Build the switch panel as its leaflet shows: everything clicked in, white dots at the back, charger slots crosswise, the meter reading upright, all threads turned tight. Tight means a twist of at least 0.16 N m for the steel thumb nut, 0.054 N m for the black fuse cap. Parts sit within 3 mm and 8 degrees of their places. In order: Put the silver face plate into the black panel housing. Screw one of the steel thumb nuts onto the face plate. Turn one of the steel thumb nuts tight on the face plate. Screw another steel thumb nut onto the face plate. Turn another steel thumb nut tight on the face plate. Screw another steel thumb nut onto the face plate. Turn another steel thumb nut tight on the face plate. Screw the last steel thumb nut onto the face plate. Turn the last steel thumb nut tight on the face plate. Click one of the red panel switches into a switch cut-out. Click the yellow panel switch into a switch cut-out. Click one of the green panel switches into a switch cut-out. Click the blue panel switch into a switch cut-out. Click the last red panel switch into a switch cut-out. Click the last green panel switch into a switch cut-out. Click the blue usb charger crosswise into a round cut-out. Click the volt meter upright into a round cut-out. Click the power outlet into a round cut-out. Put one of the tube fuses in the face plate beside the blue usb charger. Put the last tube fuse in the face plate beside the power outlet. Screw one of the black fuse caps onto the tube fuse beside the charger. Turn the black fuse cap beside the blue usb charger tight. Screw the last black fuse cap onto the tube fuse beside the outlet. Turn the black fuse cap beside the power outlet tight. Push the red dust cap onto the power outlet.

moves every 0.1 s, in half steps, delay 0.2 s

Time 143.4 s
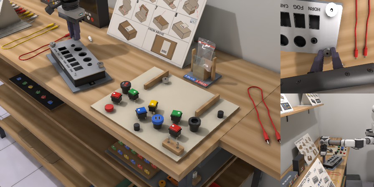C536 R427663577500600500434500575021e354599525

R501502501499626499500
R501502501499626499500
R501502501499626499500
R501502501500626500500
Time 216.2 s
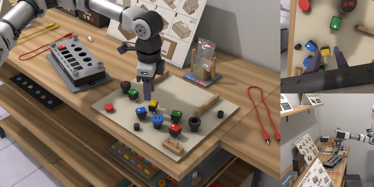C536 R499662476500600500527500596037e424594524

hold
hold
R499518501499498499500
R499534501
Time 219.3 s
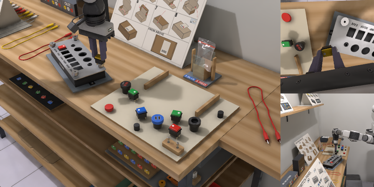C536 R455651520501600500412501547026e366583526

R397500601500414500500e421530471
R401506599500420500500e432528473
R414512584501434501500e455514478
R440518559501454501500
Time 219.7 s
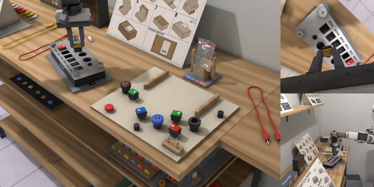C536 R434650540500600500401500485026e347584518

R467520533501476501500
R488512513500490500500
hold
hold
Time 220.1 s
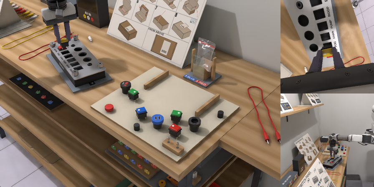C536 R421654553500600500412500452026e340587515

hold
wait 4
R501508499
R501516499500502500500
R501518499
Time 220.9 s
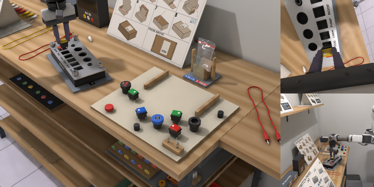C536 R421654553500600500413500451026e340587515

R501516499500502500500
R501518499
R500522500
R499524501
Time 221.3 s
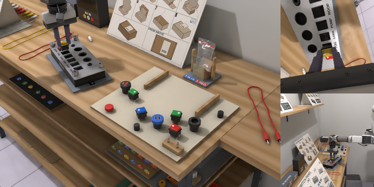C536 R421657553500600500412500452026e340589516

R500524500
R500524500
R500524500
R500524500
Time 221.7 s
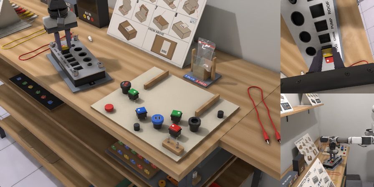C536 R421662553500600500412500452026e340591516

R500522500
R500524500
hold
R500522500500502503500
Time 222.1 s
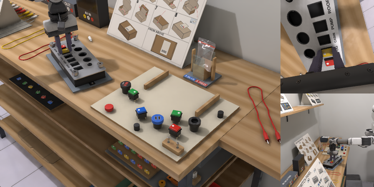C536 R421664553501600500412501452026e340592517

hold
hold
R501508501
R501498501
R501494501
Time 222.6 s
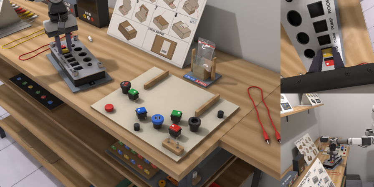C536 R421664553500600501412501452026e340592517

hold
hold
R501494501500502500511
hold
hold
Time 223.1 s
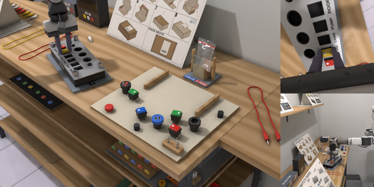C536 R421664553500600500412500452026e340592516

hold
hold
hold
R503490497
R507470493
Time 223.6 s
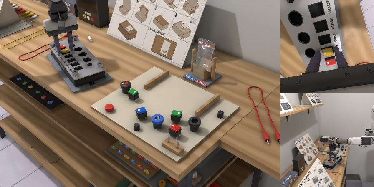C536 R421664553500600500412501453037e340591516

R526460475500504500500
R553464448499510501500
R582478423499518501500
R598488408500522500500
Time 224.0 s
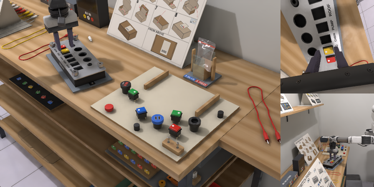C536 R423659551500600500412500453037e341589516

R605498404500526500500
R605502401500526500500e588500537
R605506401500528500500
R605506401499528499500
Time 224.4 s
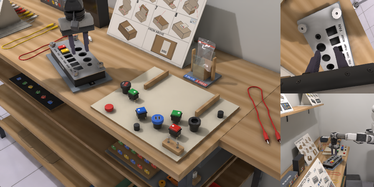C536 R441656534500600500406500466037e353585522

R606506402499528499500
R605506401499528499500
R605506401500530500500
R603504402500530500500
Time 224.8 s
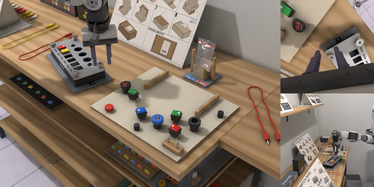C536 R462657514500600500401500485037e375585528

R603506402500528500500
R605506401500528497500e634516482
R605506401500528497500
R605506401500528497500
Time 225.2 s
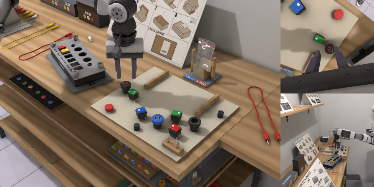C536 R483658494499600500400499506037e402586528

R603508402499526499500
R602512404500524500500
R587516420500520500500
R561520442500514497500
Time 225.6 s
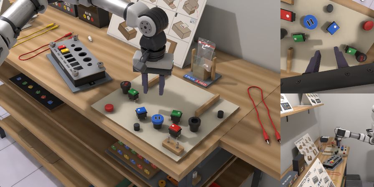C536 R504659474500600500403500525037e428589521

R533518470
R512510490
R504502498500500500500
hold
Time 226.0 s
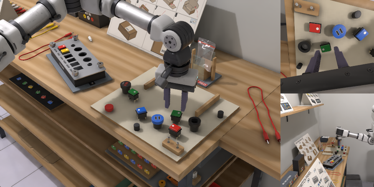C536 R517663462500600500406500535037e444592511

hold
hold
hold
R499500501
hold
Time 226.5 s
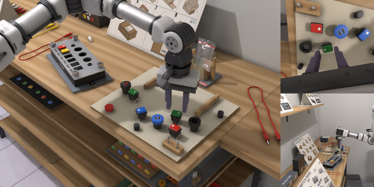C536 R518663461500600500406500535037e444593511

R500500503
hold
hold
hold
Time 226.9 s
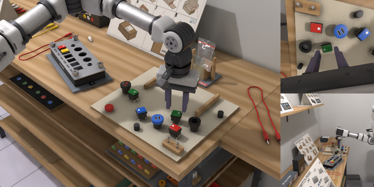C536 R518663462500600500406500535037e444593511

R500518500
R501534499
R500530497
R500512500
hold
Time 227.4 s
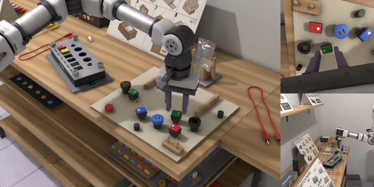C536 R518667462500600500406500535037e445594511

hold
hold
R500500500500500500463
hold
hold
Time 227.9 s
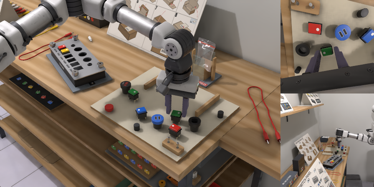C536 R518668462500600500406500535037e445595511

hold
hold
hold
hold
hold
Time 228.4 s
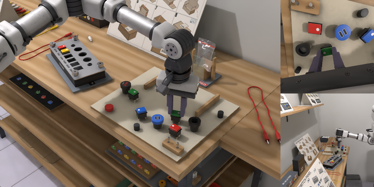C536 R518668462500600500406500535026e445595511

R500484500
R501458499
R490436507500498500500
R474432522500494500500
R448442548500488500500
R421460571500480500500e406476552
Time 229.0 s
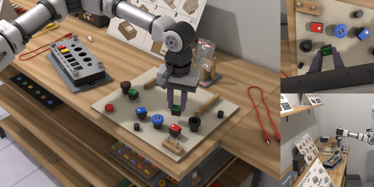C536 R517661462500600500406500534026e444591511

R402476589499476501500
R394488598499472501500
R392494599499472501500
R391498598500470503500
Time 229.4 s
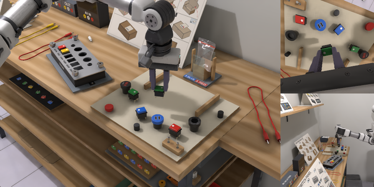C536 R503652475501600500403501523026e426586520

R391500598500470503500
R392500599501468501500e361500516
R392498599500468500500
R392498597499468501500
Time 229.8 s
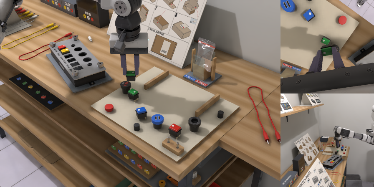C536 R482651494500600500400500503026e399583528

R392498597499470501500
R392498597501470501500
R394498598501470501500
R394498598500472500500e397510465
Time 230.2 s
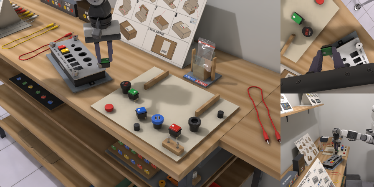C536 R460651514500600500402500481026e372583527

R395502596500472500500e405516464
R395506594500474500500
R410512580500478503500
R437520556501486501500
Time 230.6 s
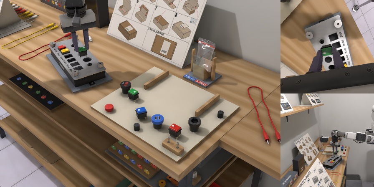C536 R439650533501600500408501461026e350585520

R469520531501492501500
R488512513
R497502503
hold
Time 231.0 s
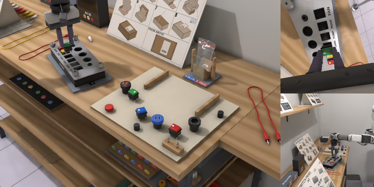C536 R425654546500600500413500451026e341588516

hold
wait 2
R500506500
R500514503
R500518503
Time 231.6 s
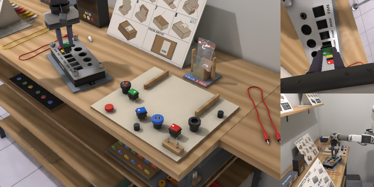C536 R425654546500600500413500451026e341588516

R500516500
R500518500
R500522500
R500524500
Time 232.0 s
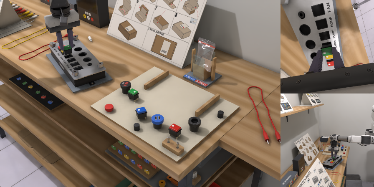C536 R425657546500600500413500451026e341589516

R500524500
R500524500
R500524500
R500524500
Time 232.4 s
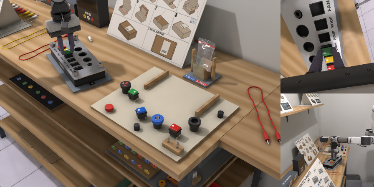C536 R425662546500600500413500451026e341591517

R499522501
R499524501
hold
hold
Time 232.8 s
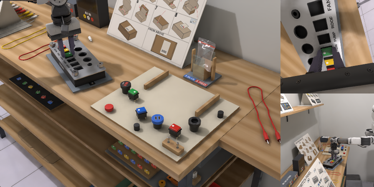C536 R425664546500600500413500451026e341592517

R499508501
R500496503
R500494503
hold
hold
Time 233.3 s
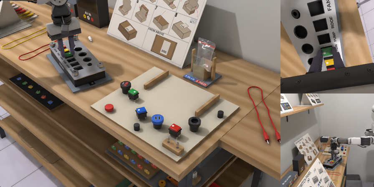C536 R425664546500600500413500451026e341592517

R500494503500500500511
hold
hold
hold
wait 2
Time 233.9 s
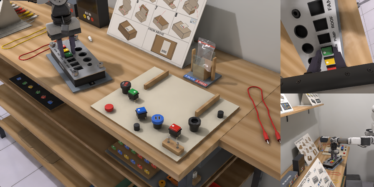C536 R425664546500600500413500451037e341592517

R501490496
R505470491
R523460472
R550464443500502500500
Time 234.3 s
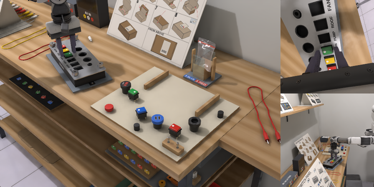C536 R425662546500600500413500451037e341591517

R574480413500506500500e545486522
R586490397500508500500
R590500390500508500500
R593504390500508500500
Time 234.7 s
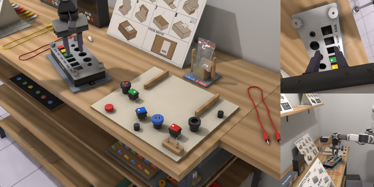C536 R436656533500600501412500453037e346587519

R594508388499508499500
R593508390499508499500
R591508389500508500500e624498524
R593506390500508500500
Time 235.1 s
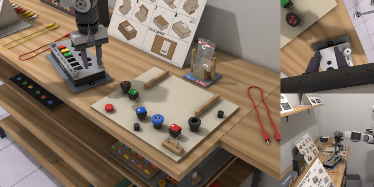C536 R454657511500600500409500458037e364584525

R594508388500510500500
R593508390499508499500
R592510391499508499500
R589514394499508499500
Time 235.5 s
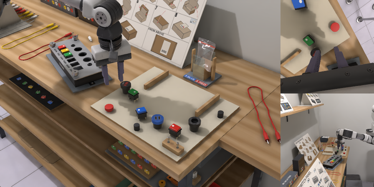C536 R473659489499600501407500464037e391583529

R575518409
R555522434501504499500
R530518465
R511510485
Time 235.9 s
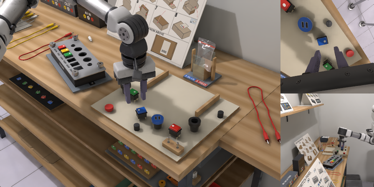C536 R489662469499600500405499468037e418584524

R503502497499500499500
R500500500
hold
R499504501
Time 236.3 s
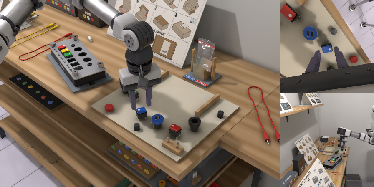C536 R492663466500600500405500469037e424585521

R501518501500502500500e503514503
R501530501e509524502
R501524501
R500510500
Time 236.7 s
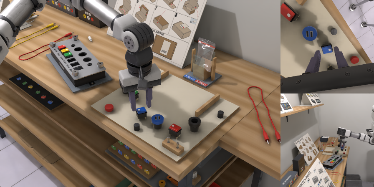C536 R492666466500600500405500469037e424586522

hold
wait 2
R500500500500500500463
hold
hold
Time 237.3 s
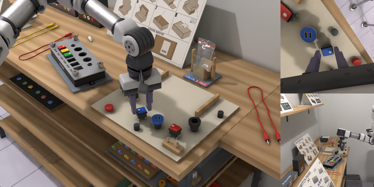C536 R492668466500600500405500469037e425588522

hold
hold
hold
R500486500
